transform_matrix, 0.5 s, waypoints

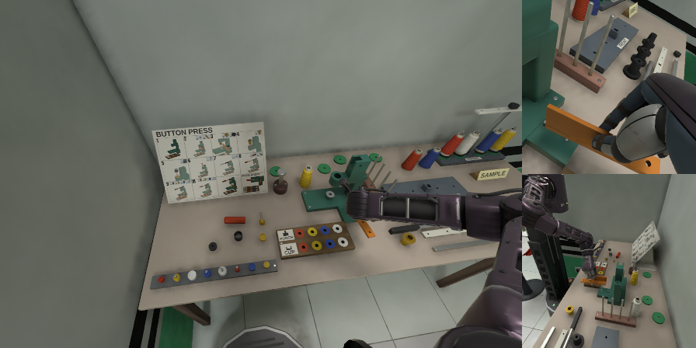R 443 -380 113, 30 3 -95, 7 -100 -1, 0, tips 13 32 104, 14 46 105, 6 37 56, -8 35 50, -18 34 45. Base. Camera 129 -14 700, 66 -9 -75, -14 -99 0
matrix: 0.950 0.073 0.304 0.443 0.068 -0.997 0.027 -0.380 0.306 -0.005 -0.952 0.113; gripper: 0.000; thumb: 0.013 0.032 0.104; index: 0.014 0.046 0.105; middle: 0.006 0.037 0.056; ring: -0.008 0.035 0.050; little: -0.018 0.034 0.045
base: 0.000 0.000 0.000

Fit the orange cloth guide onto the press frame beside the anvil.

matrix: 0.951 0.000 0.309 0.480 0.001 -1.000 -0.002 -0.386 0.309 0.002 -0.951 0.094; gripper: 0.001; thumb: 0.014 0.037 0.103; index: 0.015 0.039 0.103
